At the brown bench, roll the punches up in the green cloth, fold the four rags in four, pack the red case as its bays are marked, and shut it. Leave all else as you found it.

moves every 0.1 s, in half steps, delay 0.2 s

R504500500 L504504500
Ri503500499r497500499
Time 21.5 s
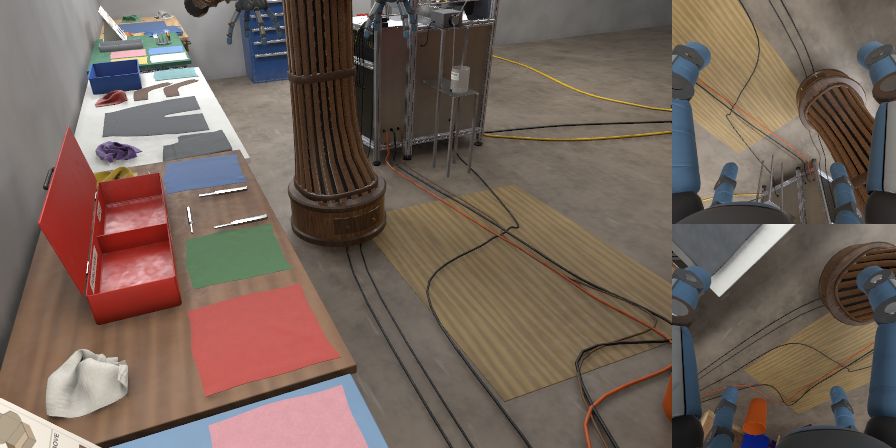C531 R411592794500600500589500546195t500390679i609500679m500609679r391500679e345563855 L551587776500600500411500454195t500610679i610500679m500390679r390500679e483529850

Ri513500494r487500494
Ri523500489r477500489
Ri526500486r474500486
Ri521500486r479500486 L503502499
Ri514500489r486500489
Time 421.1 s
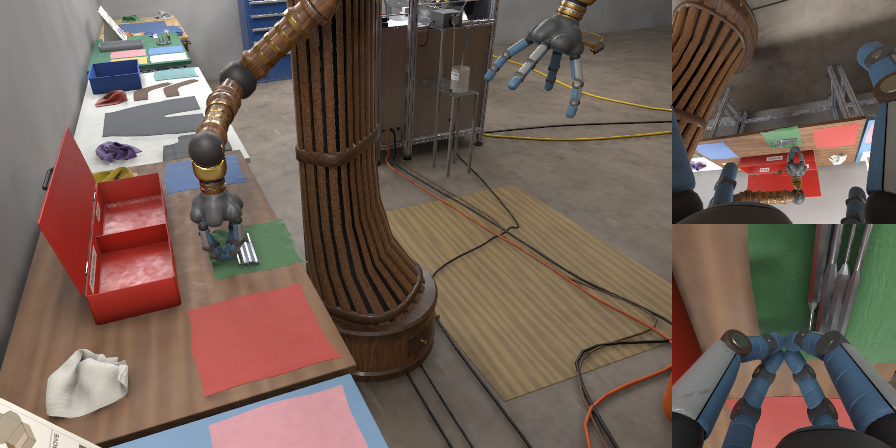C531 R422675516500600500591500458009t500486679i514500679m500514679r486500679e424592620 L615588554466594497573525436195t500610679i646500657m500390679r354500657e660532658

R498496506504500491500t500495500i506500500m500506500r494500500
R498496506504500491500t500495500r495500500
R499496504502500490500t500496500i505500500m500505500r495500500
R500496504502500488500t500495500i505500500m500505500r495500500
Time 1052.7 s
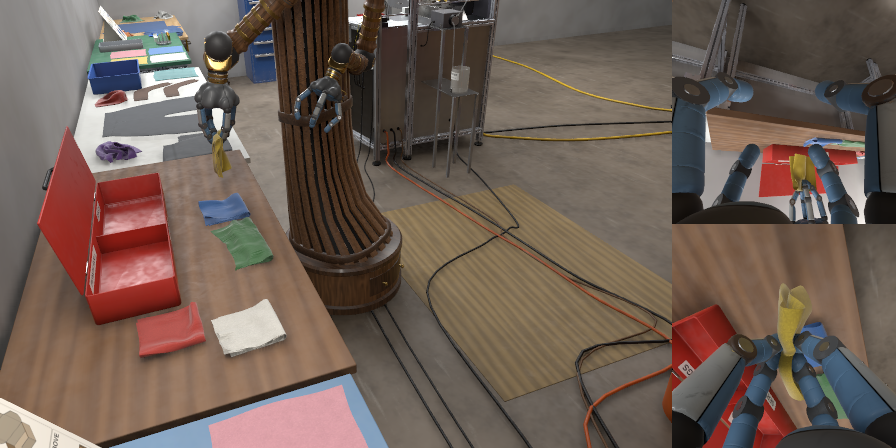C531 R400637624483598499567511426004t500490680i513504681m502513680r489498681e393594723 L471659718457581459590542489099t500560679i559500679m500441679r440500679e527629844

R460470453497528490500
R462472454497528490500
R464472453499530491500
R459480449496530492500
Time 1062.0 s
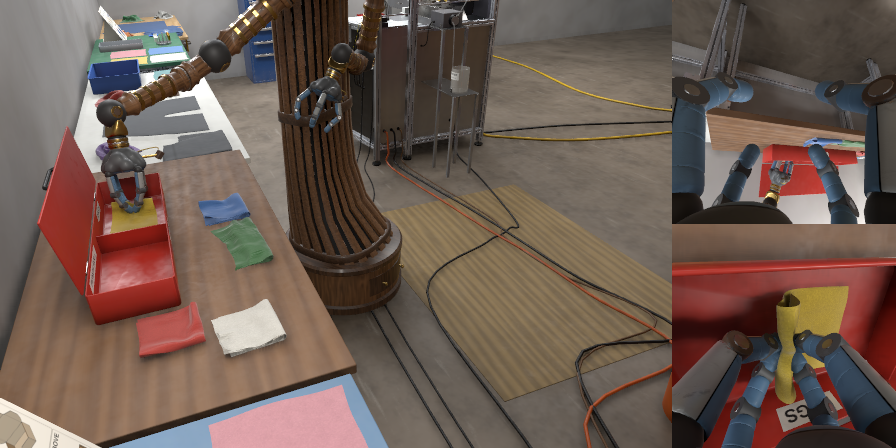C531 R337676585511594468456476413007t500487679i514503680m501514679r486498680e394587687 L471659718457581459590542489099t500560679i559500679m500441679r440500679e527629845

R500498504507500503500t500496499i505497499r495502499
R500498506507500503500t500491499i510498499m499510499r490501499
R500498506507500503500t500496501i505501501m500504501r496500501
R502496507507500503500t500493501i508502501m500507501r493499501
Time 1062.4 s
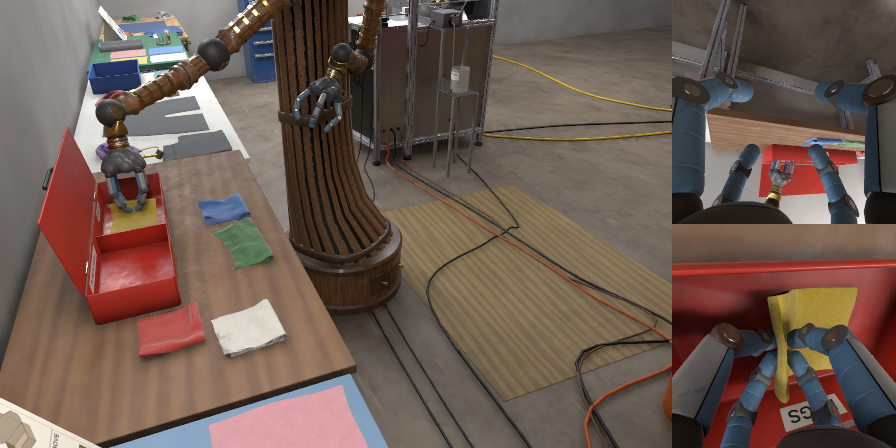C531 R337677587509596474457481412019t500480678i519498678m500519678r481501678e393586686 L471659718457581459590542489099t500560679i559500679m500441679r440500679e527629845

R502496507509500504500
R502498505509500504500t500491500i509501500m500510500r491499500
R502498505507500503500t500498500i502500500m500503500r497500500
R500496504507500503500t500495500i506500500m500507500r494500500
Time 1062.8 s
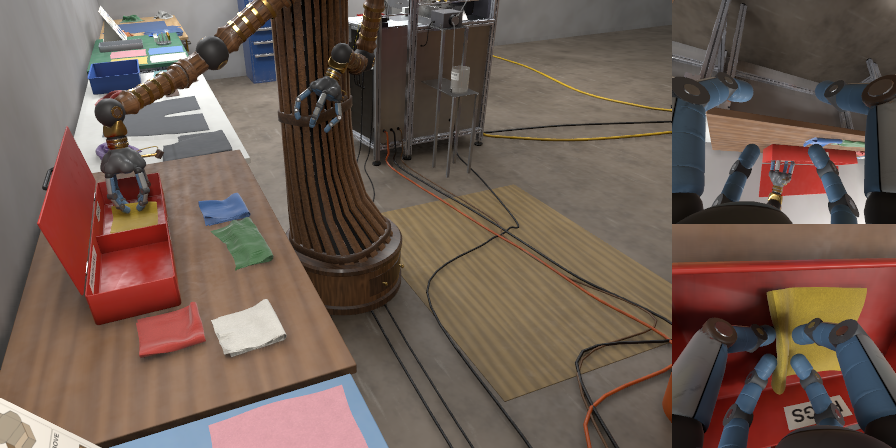C531 R336677588507598480457485411034t500472679i527500678m500526679r473500678e393584684 L471659718457581459590542489099t500560679i559500679m500441679r440500679e527629845

R500494506507500503500i503500501m500503500r497500501
R502496505507500503500t500492500i509500500m500508500r491500500
R502498505509500504500t500498500i503500500m500503500r497500500
R502498505509500504500t500494500i507500500m500507500r493500500
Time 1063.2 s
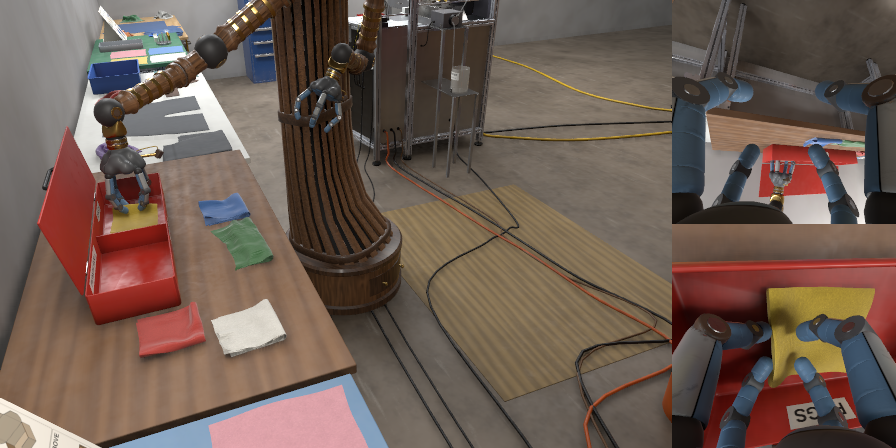C531 R336676589505599486457490410047t500467679i533500679m500533679r467500679e393582682 L471659718457581459590542489099t500560679i559500679m500441679r440500679e527629845

R502496505507500503500t500498500i503500500m500503500r497500500
R500496506507500503500t500492500i508500500m500508500r492500500
R500496506507500505500
hold
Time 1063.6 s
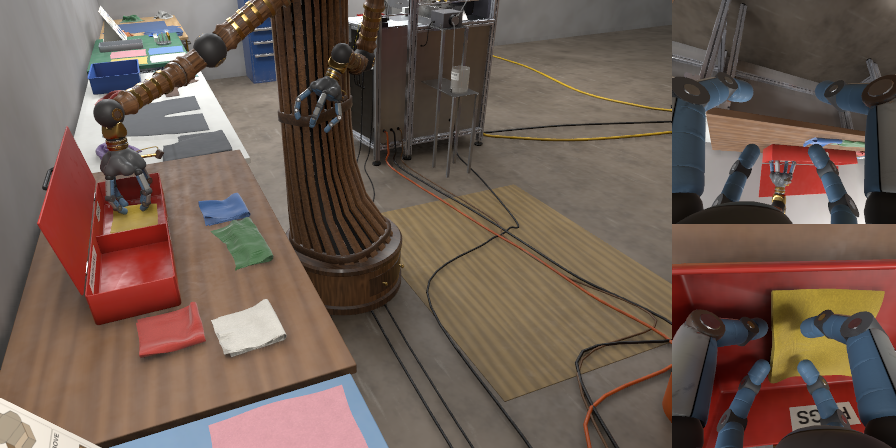C531 R336676590503600492457494410059t500461679i539500679m500539679r461500679e393581679 L471659718457581459590542489099t500560679i559500679m500441679r440500679e527629845

R503496503502500501500
R504496501
hold
hold
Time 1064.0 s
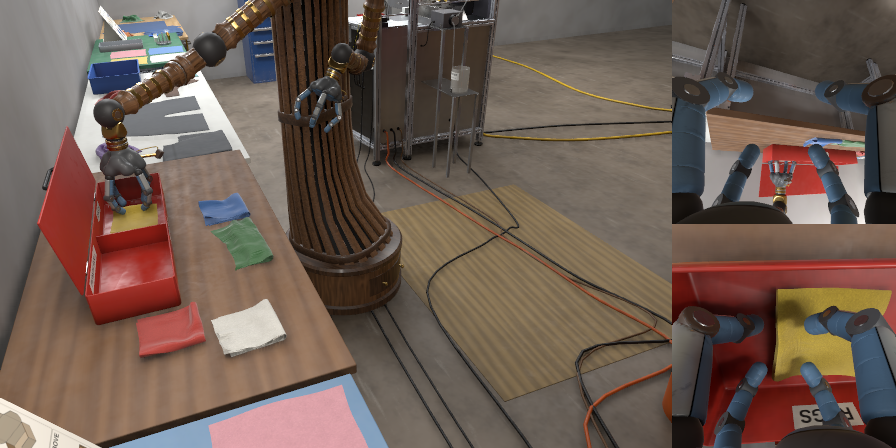C531 R335676591502600495458496410070t500455679i545500679m500545679r455500679e393580678 L471659718457581459590542489099t500560679i559500679m500441679r440500679e527629845

hold
R507494486t500501500i499500500m500499500
R514490469498500499500t500504499i495500499m500495499r505500499
R517488459t500502500i498500500m500498500r501500500
R515488461498500499500t500505500i496500500m500496500r504500500
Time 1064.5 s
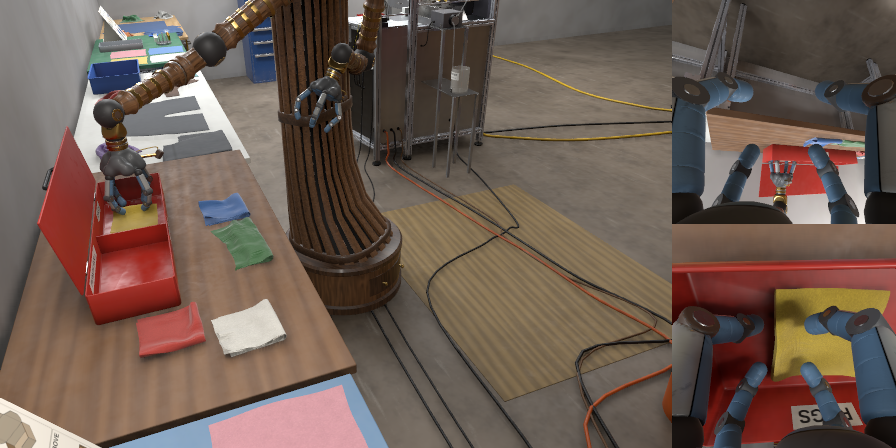C531 R336676590502600495458496410070t500455679i545500679m500545679r455500679e393579676 L471659718457581459590542489099t500560679i559500679m500441679r440500679e527629845

R513494466i496500501m500496501r503500501
R513504471496500500500t500505500r504500500
R514508473t500505500i495500500m500495500r504500500
R514508475498500499500i496500500r505500500
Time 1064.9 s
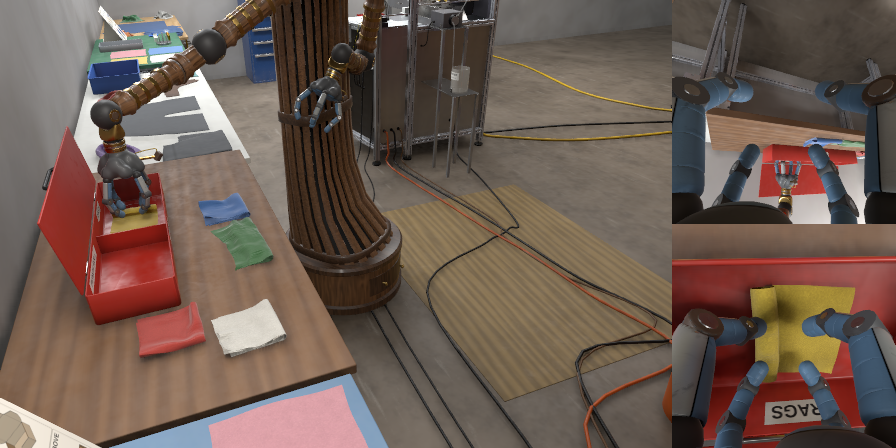C531 R338675581503600494457496410060t500461679i540500679m500540679r459500679e395576667 L471659718457581459590542489099t500560679i559500679m500441679r440500679e527629845

R510512485t500502499i495500498m500495498r504500499
R506516496t500507497i489500496m500489496r510500496
R503512503t500510496i485500494m500484494r514500494
R504504501t500508498i489500496m500489496r510500497
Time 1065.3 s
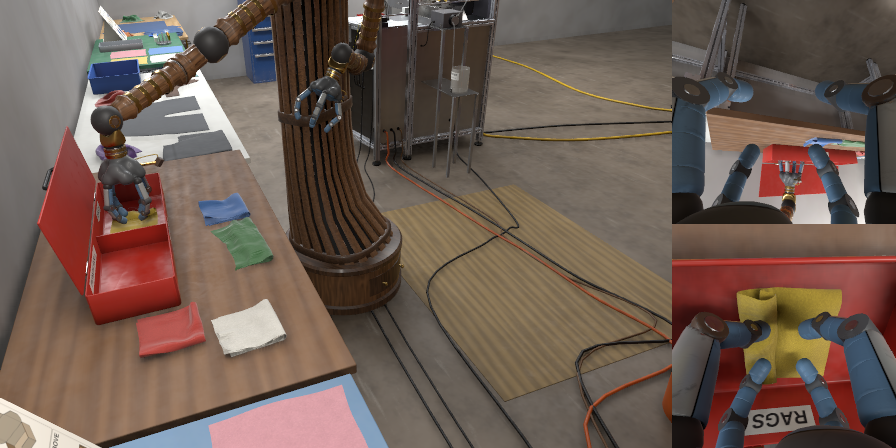C531 R340677576504600492458494410050t500465678i535500679m500535679r464500678e400573658 L471659718457581459590542489099t500560679i559500679m500441679r440500679e527629845

R505502504t500503499i495500498m500495498r504500499
R505500504t500499501i501500502m500502502r499500502
Rt500498502i504500503m500504503r496500503
Rt500497502i505500503m500505503r495500503
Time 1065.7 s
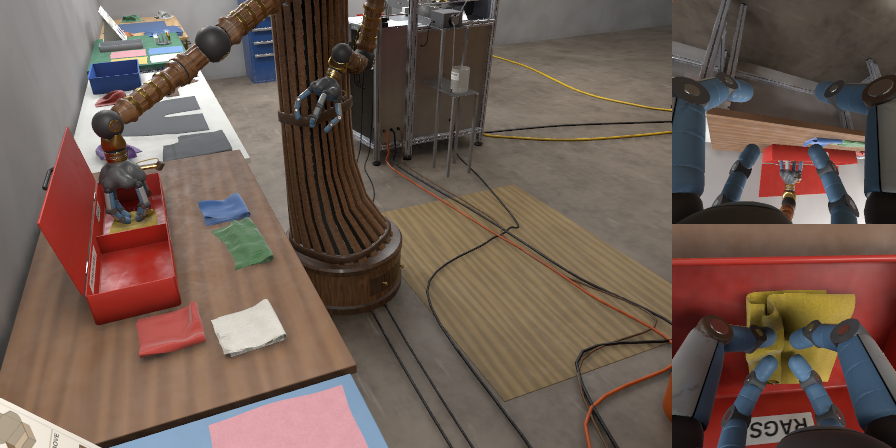C531 R340680575503600492457494410029t500474675i522500674m500522674r476500674e402572655 L471659718457581459590542489099t500560679i559500679m500441679r440500679e527629845

R505500504
Rm500503502r495500503
Rt500498501i502500501r494501503
Rt500497502i503500501m500502501
